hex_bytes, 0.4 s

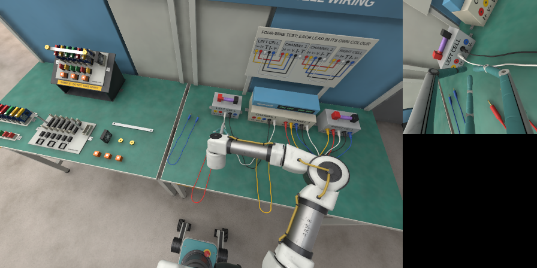R 114 817 480, 19 56 81, -13 83 -54, 18, tips 0 -15 200, 13 8 200, -14 8 200. Base. Camera 889, 0 88 48, 100 0 0

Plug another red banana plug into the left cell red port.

68BAFA5317A6867839E57800800800800800800800800800800800800
